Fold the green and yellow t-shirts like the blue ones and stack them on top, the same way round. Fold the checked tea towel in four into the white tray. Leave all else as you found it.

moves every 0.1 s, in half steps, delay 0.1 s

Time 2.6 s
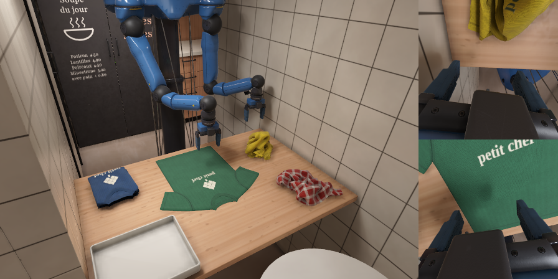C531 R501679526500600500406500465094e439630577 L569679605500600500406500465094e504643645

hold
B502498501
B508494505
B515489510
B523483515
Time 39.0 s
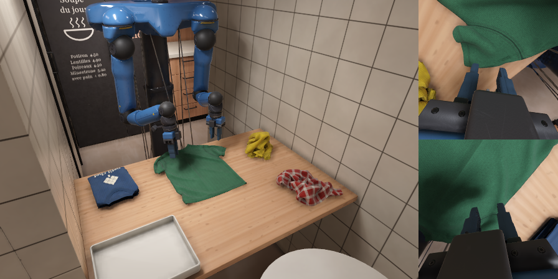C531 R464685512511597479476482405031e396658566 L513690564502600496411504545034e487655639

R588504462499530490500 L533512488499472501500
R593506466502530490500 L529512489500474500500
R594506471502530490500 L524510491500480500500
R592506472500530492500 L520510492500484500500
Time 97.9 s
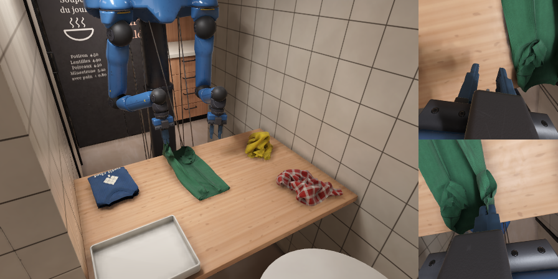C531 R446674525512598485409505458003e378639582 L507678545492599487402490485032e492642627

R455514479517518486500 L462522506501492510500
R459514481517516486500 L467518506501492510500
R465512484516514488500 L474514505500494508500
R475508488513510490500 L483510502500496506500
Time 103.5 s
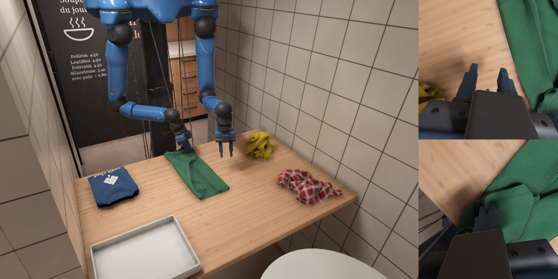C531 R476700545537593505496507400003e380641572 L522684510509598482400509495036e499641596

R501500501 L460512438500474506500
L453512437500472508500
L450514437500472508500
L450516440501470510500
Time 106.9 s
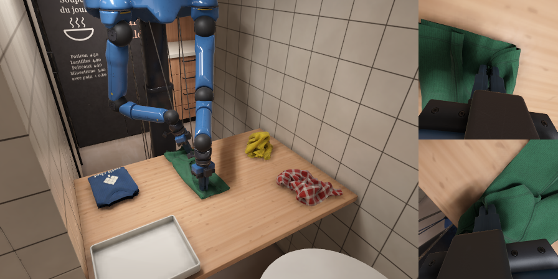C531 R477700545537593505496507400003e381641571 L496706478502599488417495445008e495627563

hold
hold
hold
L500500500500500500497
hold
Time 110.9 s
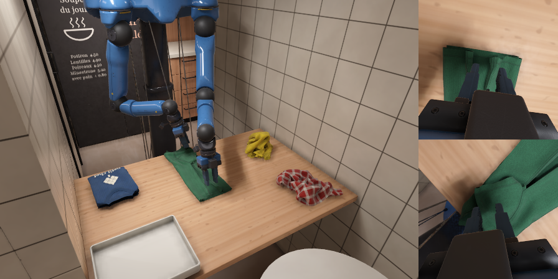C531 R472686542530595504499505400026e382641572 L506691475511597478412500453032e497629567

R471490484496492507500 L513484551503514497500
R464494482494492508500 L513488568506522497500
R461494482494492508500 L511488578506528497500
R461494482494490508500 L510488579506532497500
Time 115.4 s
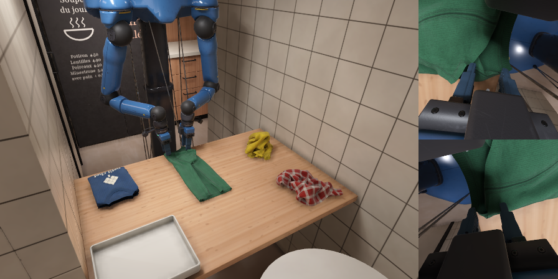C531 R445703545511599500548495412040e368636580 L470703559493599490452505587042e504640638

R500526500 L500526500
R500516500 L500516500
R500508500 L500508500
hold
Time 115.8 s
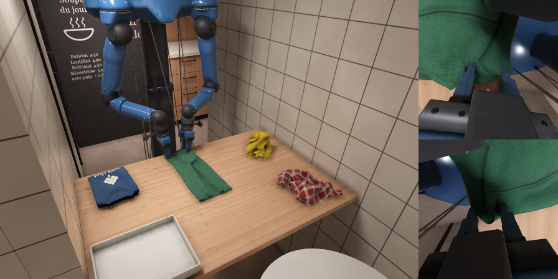C531 R445706545512599500548494412040e368636580 L470706559493599490452506587042e504640638

hold
hold
R500504500500500500494 L501504501503500500494
hold
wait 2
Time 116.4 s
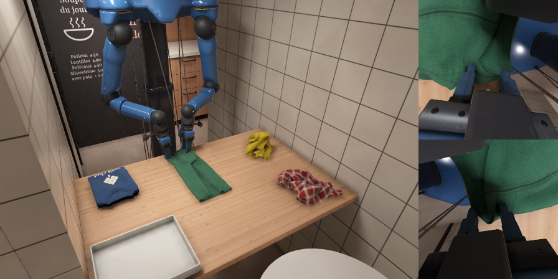C531 R445706545512599500548494412035e368636580 L470706559494599490452505587038e504640638

R499504499501500501494 L500504503501500501494
hold
R499504501500500500494 L500506503501500501494
hold
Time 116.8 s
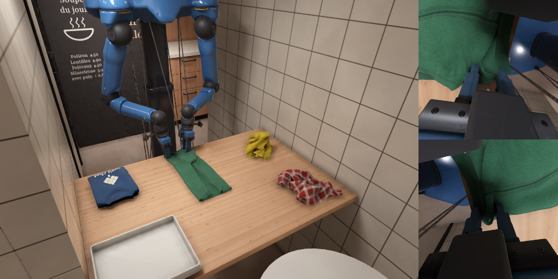C531 R445706544512599500548494412024e368636580 L470706559493599490452506587027e504640638

R499504501500500500494 L500504503503500500494
hold
R499504501501500501494 L500506503501500501494
hold
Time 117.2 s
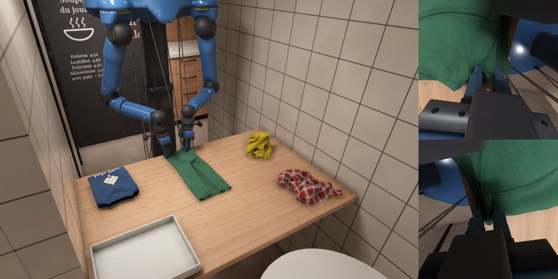C531 R445706544512599499548494413015e368636580 L470706558493599490452505587017e504640638

R499504501503500500495 L500504503501500501494
hold
R496504501501500501496 L500506503501500499496
hold
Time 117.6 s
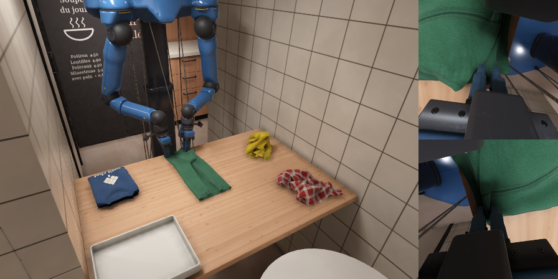C531 R445706544512599500548494412009e368636580 L470706558493599490452506587009e504640638

L500506503501500501497
hold
R499504501500500500497 L500506503501500501497
hold
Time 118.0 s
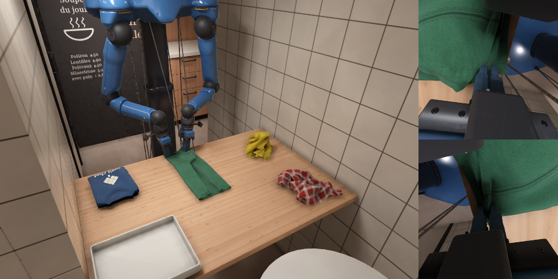C531 R445706544512599500548494413008e368636580 L470706558493599490452506587003e504640638

hold
hold
hold
R499498499 L503498500
R501490496 L504490499
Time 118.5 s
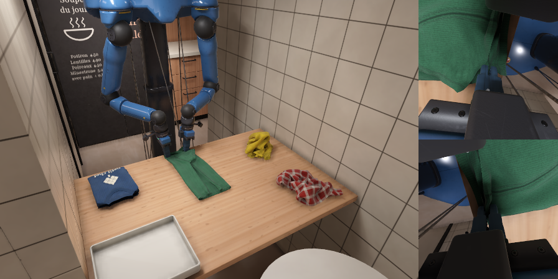C531 R445706544512599500548494413007e368636580 L470706559493599490452505587003e504640638

R506478492 L506478492
R509464489 L509464486
R509456486501500501490 L510456485
R509454483 L510452482
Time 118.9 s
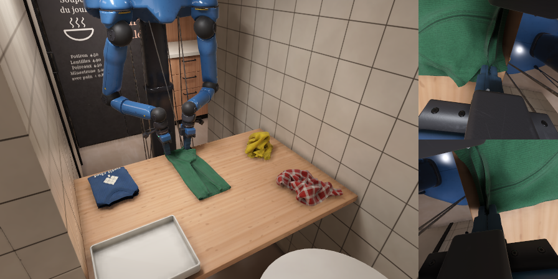C531 R447699542512599500548495413005e370636581 L472699556493599490452505587003e503640637

R512452480500500500500 L512452480
R515454480 L513454479
R513458479 L515458478
R515460478 L516460476499500499500
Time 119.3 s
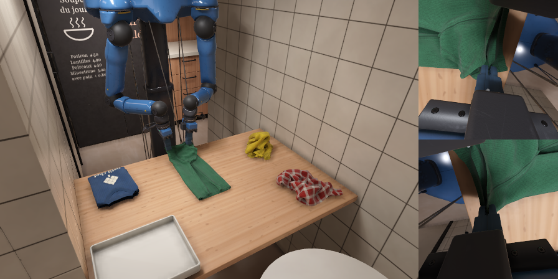C531 R450689538512599500548495413004e375638580 L475688551492599490452505587003e500641633

R519460473497500500500 L519460473497500497500
R520460469496500499500 L520460469497500497500
R520462466496500499500 L520462466497500497500
R522464465496500499500 L522464465497500497500
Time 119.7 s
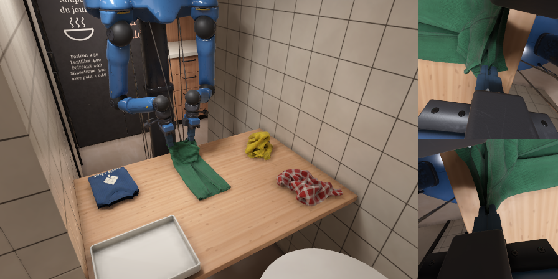C531 R454680531513599498548492413004e382641576 L479680545494599488452508587003e497642627

R525468465494500497500 L525470465497500497500
R526474464 L525474462494500497500
R529478458496502499500 L528478457
R533482451496500499500 L533482451497500497500
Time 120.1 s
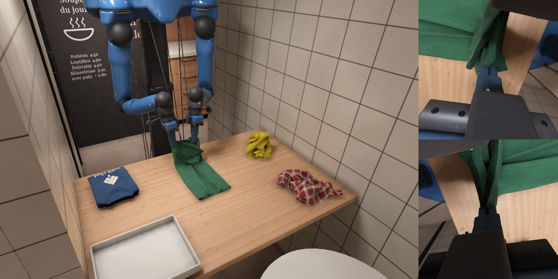C531 R460674523514599495547489413004e391642571 L484674536496599485452511587003e495643619

R535484447497500497500 L536484448497500497500
R535486450497500497500 L533486451496498499500
R528490462496500499500 L528490462
R517492475 L519492473499500499500
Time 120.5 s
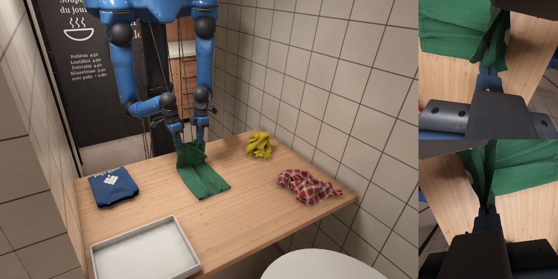C531 R467671512516599493548486413004e400643564 L492671526497599484451513586003e495643610

R507496487
L501498499499500499500
hold
hold
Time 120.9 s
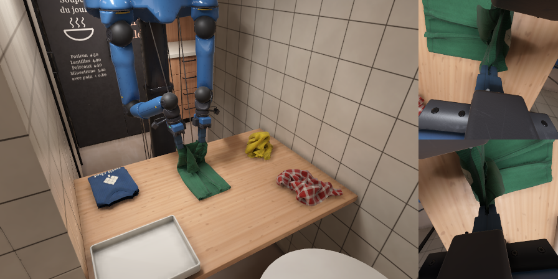C531 R468670510516598493547486413004e402643562 L493670524497598483452514587003e495643608

hold
hold
hold
hold
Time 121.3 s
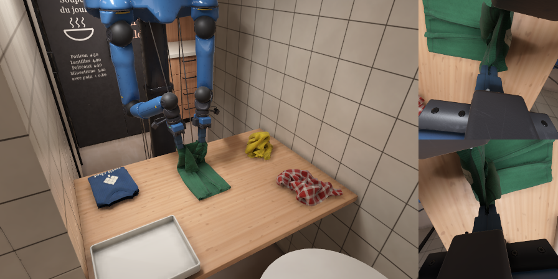C531 R468670510516598493547486413004e402643562 L493670524497598483452514587003e495643608

hold
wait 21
R507502490 L506502492
R516504479 L515506480
R525510465 L525510465
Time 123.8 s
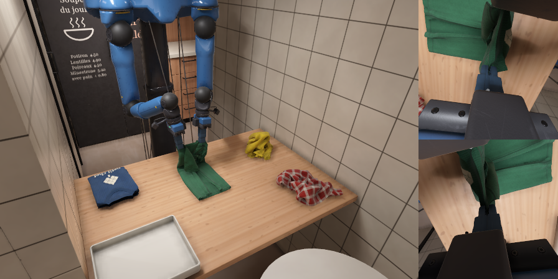C531 R469671509516598493547486413004e404643561 L494671523497598483452514587003e495643606

R531514454 L532514453
R535516447 L535516447
R536518446 L536518446
R532520450 L532520450
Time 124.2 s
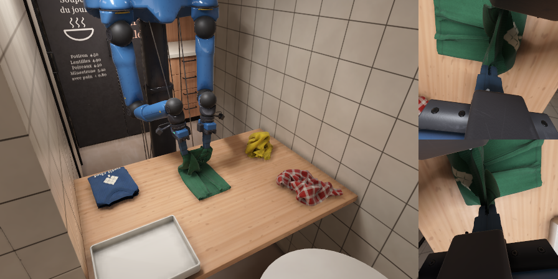C531 R476674499516599493548486413004e412642553 L501674513497599483452513587003e497641597

R528522457 L529522458
R526524461 L526524461
R525528462 L526528461
R525534462 L525532462
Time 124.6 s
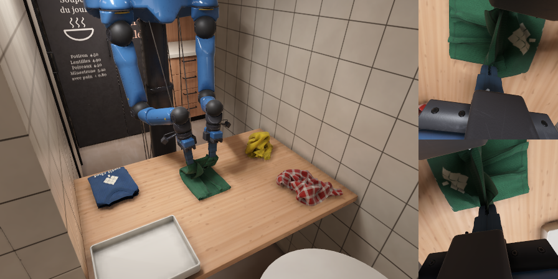C531 R482680489516599493548486413004e418640547 L507680503497599483452513587003e499639589

R523536464 L523536464
R520536469 L522536468
R518536472 L519536473
R517538475 L516536476
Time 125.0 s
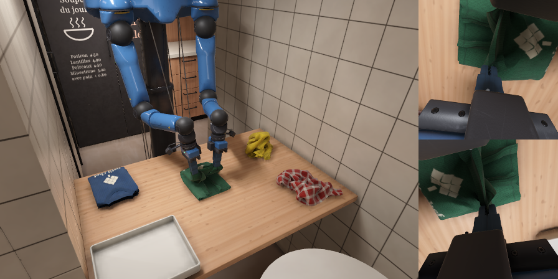C531 R487688481516599493547486413004e422638542 L512688495497599483452513587003e501637583

R516538476 L516538476
R513540479 L515540478
R512538483 L512540480
R509530486 L509532486
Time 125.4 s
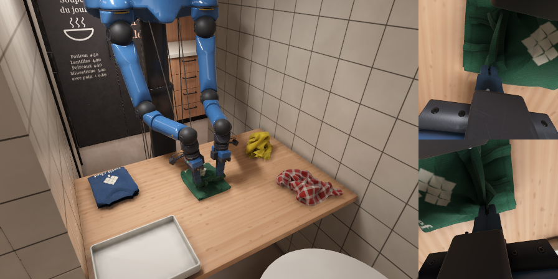C531 R490697476516599493547486413004e426635537 L515697490497599483452513587003e502635578

R504520490 L506520492
R503510494 L503508497
hold
hold
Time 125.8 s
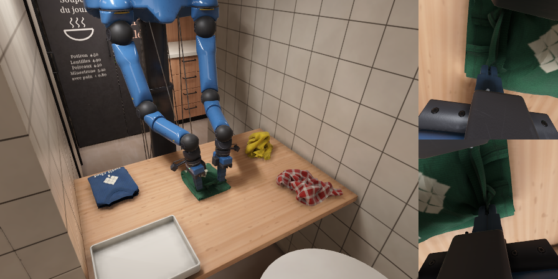C531 R492701474516598493547486413004e427635536 L517701488497598483452514587003e503634576

hold
hold
hold
hold
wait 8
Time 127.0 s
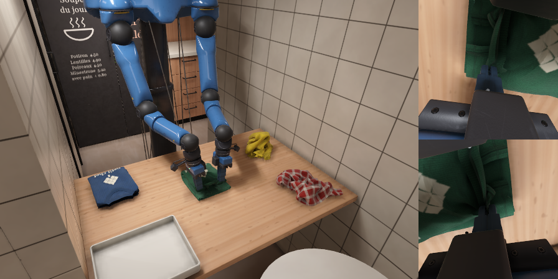C531 R491701474516598493547486413004e427635536 L517701488497598483452514587003e503634576

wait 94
R501502499500500500522 L501502499500500500523
L501502496
R503502494 L503502494
R504502493 L504502493
R507502490 L506502489
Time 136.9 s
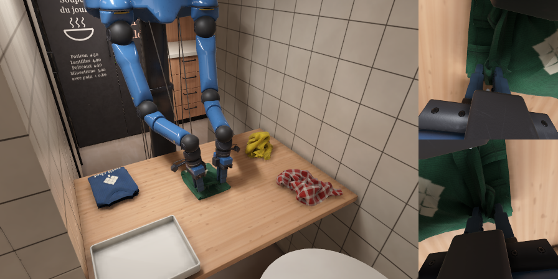C531 R492701473516598493547486413026e428634535 L517701487497598483452514587026e503633575

R507502487 L507500487
R509500480 L510500482499500499500
R513500473499500499500 L515500475
R516500468497500497500 L519500468499500499500
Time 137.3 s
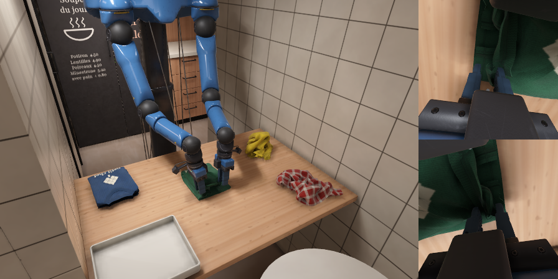C531 R494702469516598492547485413026e431632531 L519701483498598482452514586026e504631571

R518500466496500499500 L520502466496500499500
R516500468 L519502471
R513500473499500499500 L516500476
R507496482499500499500 L512494483499500499500
